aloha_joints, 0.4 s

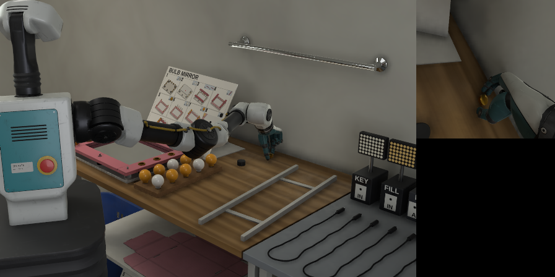R joints 46 58 42 42 -53 -11, 459 -794 17, -1 -16 -99, 86 -51 7, 37, tips 15 21 124, 24 73 125, 6 73 125, -10 40 66, -22 39 59. Torso joints 219. Base. Camera -1405 -126 779, 92 -22 -34, -23 -97 -1
[0.807, 1.015, 0.728, 0.728, -0.929, -0.197, 0.39, 0.015, 0.021, 0.124, 0.024, 0.073, 0.125, 0.006, 0.073, 0.125, -0.010, 0.040, 0.066, -0.022, 0.039, 0.059, 0.219, 0.000, 0.000, 0.000]

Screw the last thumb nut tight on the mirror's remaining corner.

[0.809, 1.013, 0.723, 0.729, -0.925, -0.200, 0.26, 0.015, 0.026, 0.124, 0.024, 0.066, 0.125, 0.006, 0.064, 0.125, -0.010, 0.040, 0.066, -0.022, 0.039, 0.059, 0.219, 0.000, 0.000, 0.000]
